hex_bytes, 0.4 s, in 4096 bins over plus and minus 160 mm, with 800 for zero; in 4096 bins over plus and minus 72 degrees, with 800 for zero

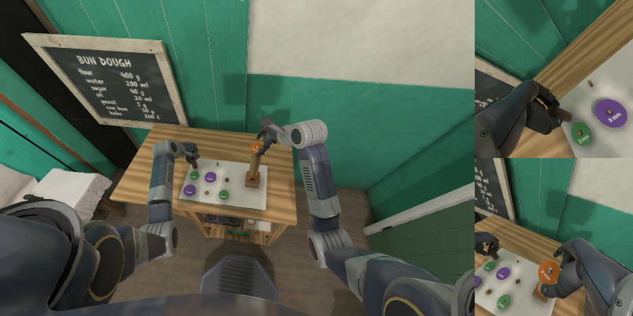R 81 491 416, -42 90 2, 7 1 100, 44, tips 15 6 124, 15 87 126, 6 44 74, -10 41 66, -21 39 59. L -219 695 495, 0 100 0, -25 0 -97, 20, tips 15 -27 124, 21 -61 126, 3 -63 126, -12 -54 122, -27 -56 109. Base. Head 8 54. Camera 796, 0 81 59, 100 0 0

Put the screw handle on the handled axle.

8CD7F96448008008008928008008008008008008008008008008008008008008008037FF61B800800800F5F8077EA7F38038127F9800800800800800800800800800800800800800800
